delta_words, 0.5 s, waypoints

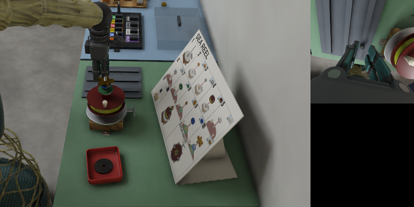R -148 795 1033, -1 100 0, -2 0 -100, 28. Camera 881, 4 67 74, 100 -6 0

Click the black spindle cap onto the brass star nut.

R left 1 down 50 near 1 ccw 5
